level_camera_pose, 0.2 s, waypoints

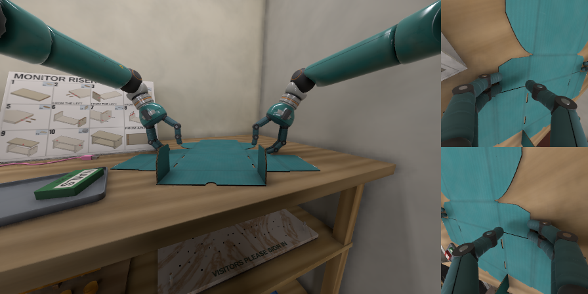R 143 107 494, -49 87 1, 87 49 -2, 39, tips 0 -27 146, 12 29 147, -12 29 147. L -169 106 501, 49 87 3, 87 -49 -4, 39, tips 0 27 146, 12 -28 147, -12 -29 147. Base. Head -3 13. Camera 136, 0 23 97, 100 0 0
R536527374451587501587549498039t500500500i500500500m500500500 L458527375549587503587451496039t500500500i500500500m500500500 B500500500 E500500

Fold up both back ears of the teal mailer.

R534524374450587500587550498040i500501501m500500501 L459523375549587501587451496038i500501500m500500501
